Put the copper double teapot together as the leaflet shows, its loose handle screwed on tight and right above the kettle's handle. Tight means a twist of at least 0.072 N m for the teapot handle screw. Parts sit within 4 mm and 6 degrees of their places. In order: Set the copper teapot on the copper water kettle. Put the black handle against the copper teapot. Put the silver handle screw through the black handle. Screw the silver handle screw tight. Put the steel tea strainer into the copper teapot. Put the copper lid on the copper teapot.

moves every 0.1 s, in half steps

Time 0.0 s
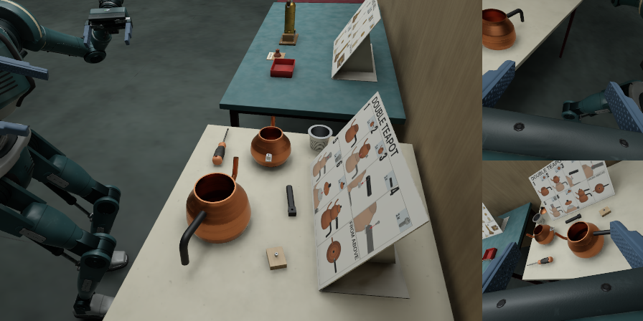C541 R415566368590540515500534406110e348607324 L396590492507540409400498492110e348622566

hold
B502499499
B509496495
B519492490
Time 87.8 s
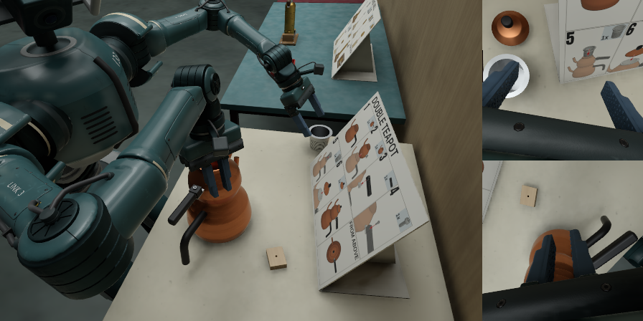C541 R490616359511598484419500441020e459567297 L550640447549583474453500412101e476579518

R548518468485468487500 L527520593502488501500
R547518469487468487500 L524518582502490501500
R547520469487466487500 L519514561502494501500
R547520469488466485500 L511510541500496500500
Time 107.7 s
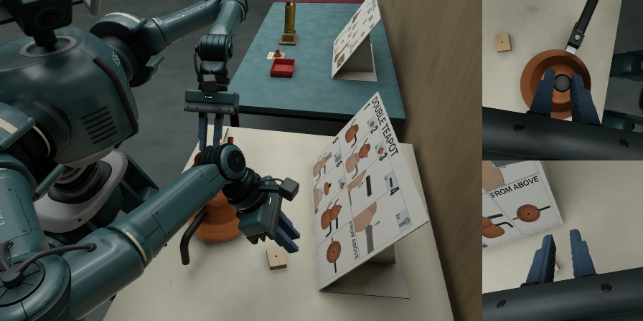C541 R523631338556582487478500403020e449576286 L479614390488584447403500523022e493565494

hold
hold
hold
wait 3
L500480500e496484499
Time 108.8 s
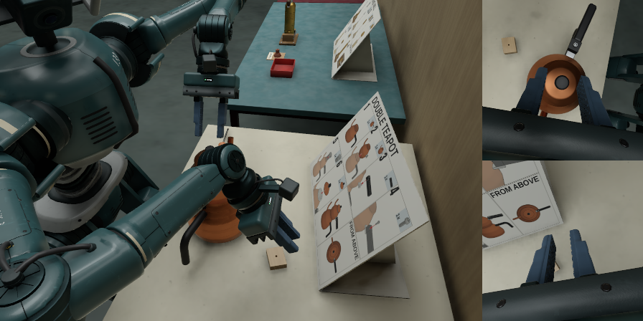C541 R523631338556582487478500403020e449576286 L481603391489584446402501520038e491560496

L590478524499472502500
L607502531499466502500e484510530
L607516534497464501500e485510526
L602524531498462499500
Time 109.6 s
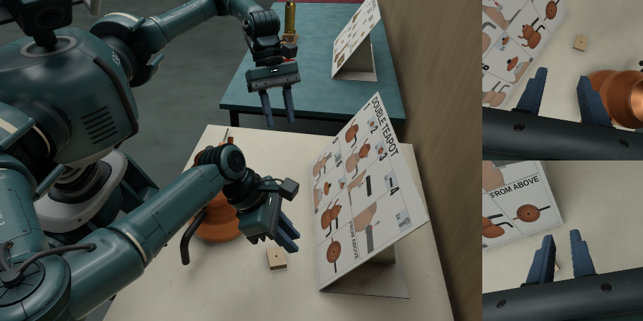C541 R523631338556582487477500403020e449576286 L523608403517582446405499470038e487565503

L586532527500472500500
L566524520498480499500
L545516516499488497500
L523508508
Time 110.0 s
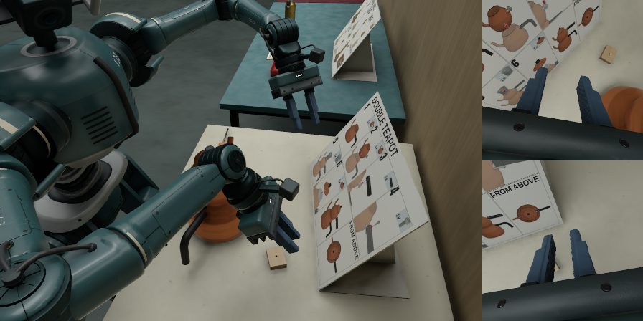C541 R523631338556582487477500403020e449576286 L537613408525582449411500455038e488567503

hold
L500500500500500500500
hold
hold
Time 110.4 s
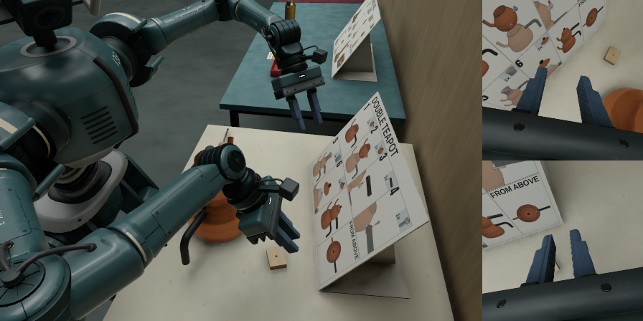C541 R523631338556582487477500403020e449576286 L538614408526582449411500455038e488568503

hold
hold
hold
hold
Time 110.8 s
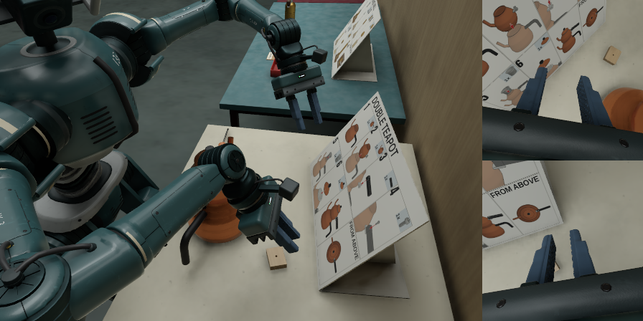C541 R523631338556582487478500403020e449576286 L538614408526582449411500455038e488568503

done
